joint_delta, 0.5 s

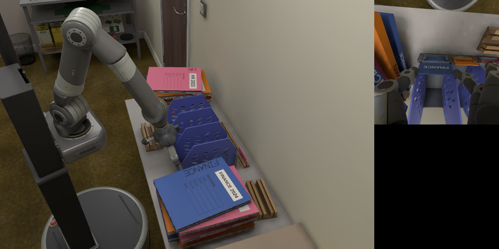R joints 59 17 19 139 3 15 -125, 386 -244 145, 24 -5 -97, 30 95 3, 83, tips 0 -55 176, 30 115 165, 0 51 178, -30 116 164. Torso joints 732. Base. Camera -128 -1052 1181, 44 60 -67, 81 -58 1

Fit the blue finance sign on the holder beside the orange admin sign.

R490549491499506436517485t500502500i500501499m500497500r500500500 B500500500
